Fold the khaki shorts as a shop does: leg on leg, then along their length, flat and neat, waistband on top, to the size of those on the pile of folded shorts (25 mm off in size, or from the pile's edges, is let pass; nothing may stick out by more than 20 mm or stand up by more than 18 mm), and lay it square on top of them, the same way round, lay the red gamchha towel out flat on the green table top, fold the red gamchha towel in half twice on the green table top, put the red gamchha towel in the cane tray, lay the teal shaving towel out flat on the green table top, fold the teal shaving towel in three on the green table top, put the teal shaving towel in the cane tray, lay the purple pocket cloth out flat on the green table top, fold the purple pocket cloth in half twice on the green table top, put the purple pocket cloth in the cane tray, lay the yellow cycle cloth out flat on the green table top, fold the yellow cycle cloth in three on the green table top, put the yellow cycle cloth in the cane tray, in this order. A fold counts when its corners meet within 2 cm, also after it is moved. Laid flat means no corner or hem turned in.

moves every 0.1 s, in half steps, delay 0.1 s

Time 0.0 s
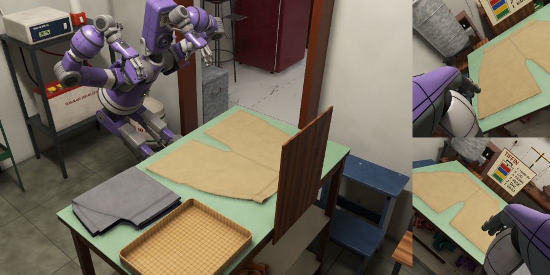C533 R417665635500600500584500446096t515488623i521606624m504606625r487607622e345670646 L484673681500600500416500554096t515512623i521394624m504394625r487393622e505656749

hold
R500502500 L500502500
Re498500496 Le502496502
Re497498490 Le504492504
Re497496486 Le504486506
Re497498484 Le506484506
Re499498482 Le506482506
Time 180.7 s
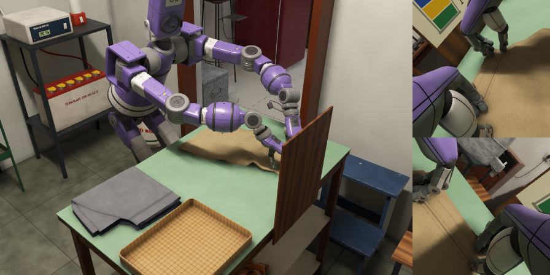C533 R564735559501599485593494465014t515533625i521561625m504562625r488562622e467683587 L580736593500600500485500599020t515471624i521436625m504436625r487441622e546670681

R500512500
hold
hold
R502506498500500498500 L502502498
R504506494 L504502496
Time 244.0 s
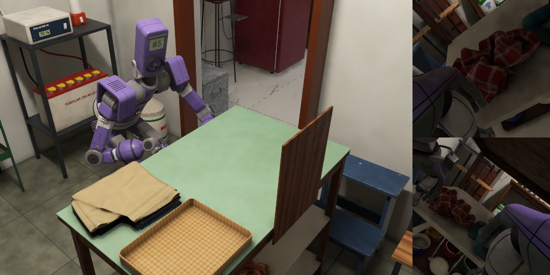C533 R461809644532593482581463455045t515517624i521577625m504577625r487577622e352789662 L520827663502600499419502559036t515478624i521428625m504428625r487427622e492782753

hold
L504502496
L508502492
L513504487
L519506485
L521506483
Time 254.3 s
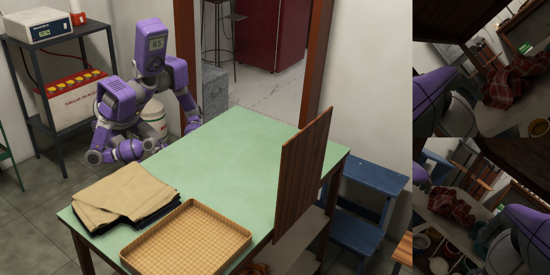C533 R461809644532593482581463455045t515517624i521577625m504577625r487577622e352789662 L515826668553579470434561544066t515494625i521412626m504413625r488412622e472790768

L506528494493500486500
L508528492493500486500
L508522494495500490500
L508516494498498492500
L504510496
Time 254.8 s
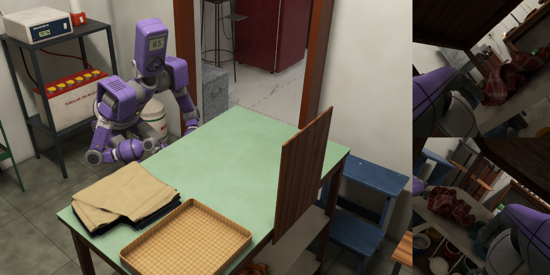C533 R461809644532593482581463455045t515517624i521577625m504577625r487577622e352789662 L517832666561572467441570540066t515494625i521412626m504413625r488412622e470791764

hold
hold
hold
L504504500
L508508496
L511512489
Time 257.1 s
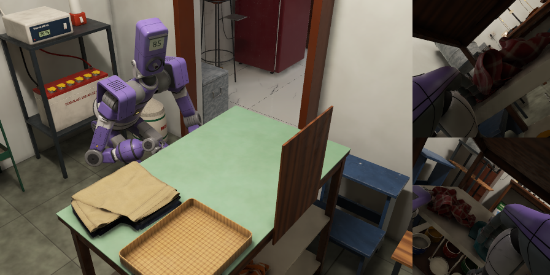C533 R461809644532593482581463455045t515517624i521577625m504577625r487577622e352789662 L526840659563570466441571539068t515494625i521410625m504412625r488412622e472792753

L489504513i500506500
L487504517e501498518
L487502521i499508500
L485504521
L485504519i499508500
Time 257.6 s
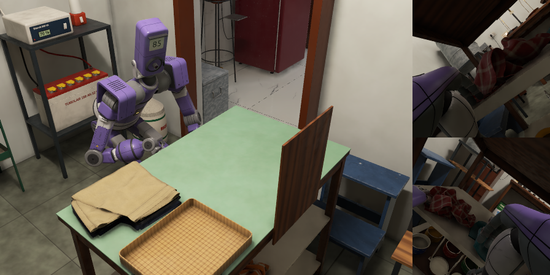C533 R461809644532593482581463455045t515517624i521577625m504577625r487577622e352789662 L523840663563570466442571539067t515494625i521410625m504412625r488412622e472792757

L487504519i500508500
L487504519
L485504519i500508500
L485504517i500509500
L489504515
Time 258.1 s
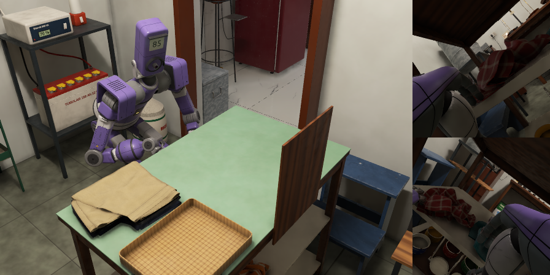C533 R461809644533593482581463455045t515517624i521577625m504577625r487577622e352789662 L519840667563570466441571539067t515494625i521412625m504412625r488412622e470792762

L493504512
Li500509501
L498504502
Li500509501
hold
Lt500498500i500505500m500503500r500502500
L500502500t500496500i500501500m500505500r500505500
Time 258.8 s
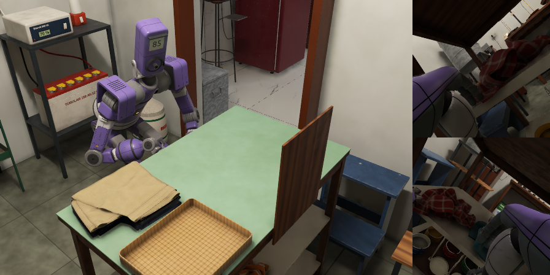C533 R461809644533593482581463455045t515517624i521577625m504577625r487577622e352789662 L518839668563570466442571539066t515493625i521412625m504413625r488413622e470792763

L500496498t500496500i500501500m500505500
L502488494t500496500i500501500m500501500r500505500
L502482492t500496500m500499500r500505500
L501480490500502500500t500496500i500499500r500505500
L500484492498504500500t500496500r500505500
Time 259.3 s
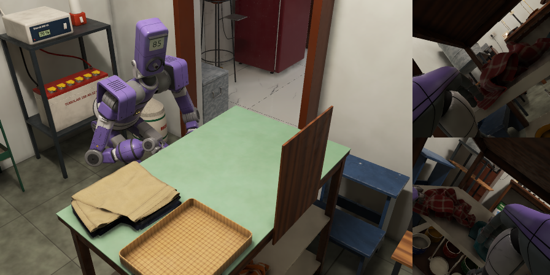C533 R461809644532593482581463455045t515517624i521577625m504577625r487577622e352789662 L518837667562571466441571540059t515487625i521413625m504415625r488421622e470792763

L499488490496504500500t500496500r500505500
L497490490494506500500t499496500r500505500
L495492488494506498500t499496500r500505500
L495492488494506498500t500497500r500505500
L495496490496506500500t500496500r500505500
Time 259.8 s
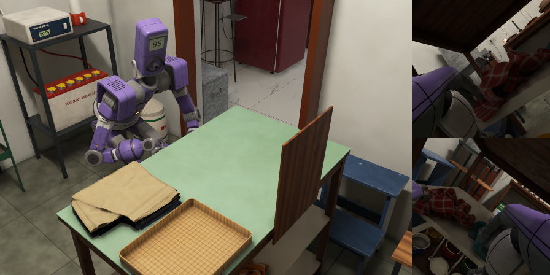C533 R461809644532593482581463455045t515517624i521577625m504577625r487577622e352789662 L517834664561569460443573539054t515482625i521412625m504415625r488428622e471791764

L498498492496504500500r500505500
Lt500496500r500506500
Lt500497500r500506500
Lt500496500r500506500
Lt500496500r500506500
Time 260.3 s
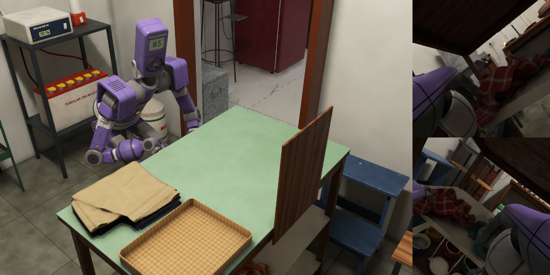C533 R461809644532593482581463455045t515517624i521577625m504577625r487577622e352789662 L517834663560568458444573539049t515477625i521412625m504415625r488437622e471791763

Lt500496500r500506500
Lt500496500r500506500
Lt500496500r500506500
Lt500496500r500506500
Lt500496500r500506500
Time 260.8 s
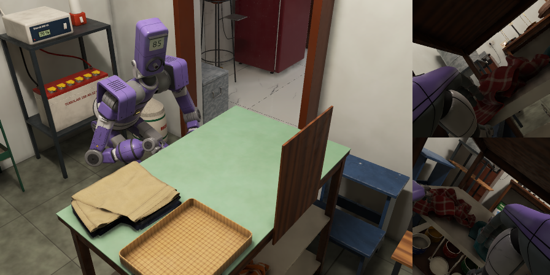C533 R461809644532593482581463455045t515517624i521577625m504577625r487577622e352789662 L517834663560568458444573539043t515471625i521412625m504415625r488446622e471791763

Lt500496500r500506500
Lr500505499
Lt500496500
Lt500496500
Lt500496500r500501500
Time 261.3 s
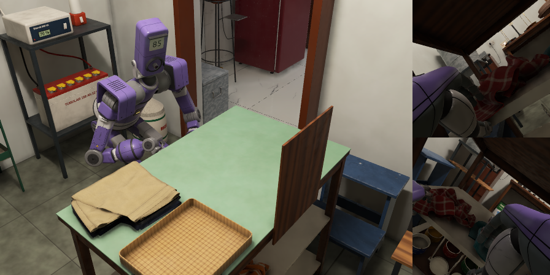C533 R461809644532593482581463455045t515517624i521577625m504577625r487577622e352789662 L517834663560568458444573539038t515466625i521412625m504415625r488452621e471791763

Lt500496500
Lt499496500
Lt499496500
Lt500496500
Lt500495500
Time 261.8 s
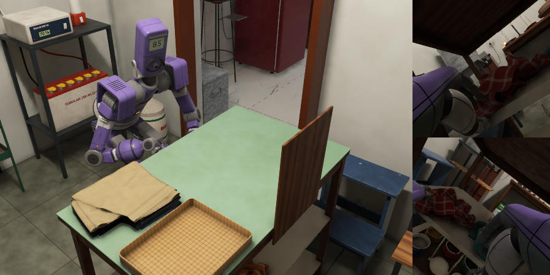C533 R461809644532593482581463455045t515517624i521577625m504577625r487577622e352789662 L517834663560568458444573539032t515460625i521412625m504415625r488453621e471791763

Lt500494500
hold
Lt500496499
Lt501492497i500507500m500505500r499481502
Lt502479491i500515499m500509499r500468500
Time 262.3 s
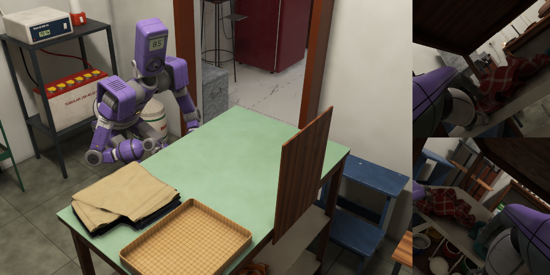C533 R461809644532593482581463455045t515517624i521577625m504577625r487577622e352789662 L517834663560568458444573539023t515452624i521413625m504416625r487450622e471791763

Lt504470484i499522498m500512498
L498498502t503474485i499517498m500509498
L496494504t503482490i500513498m500508499r500497499
L490490509
L487482511t502487492i500517496m501508498r500503500
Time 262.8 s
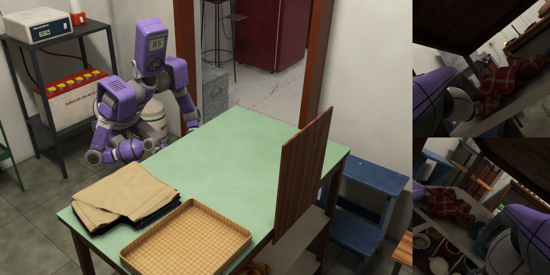C533 R461809644532593482581463455045t515517624i521577625m504577625r487577622e352789662 L516833664560568458444573539000t517433616i521423625m504426624r487423621e471791765

L481476515m501507498r500504500e503494524
L481474517502502502500e504492528
L481476517504502504500e502490528
L481474515504502506500
L479474513504504506500
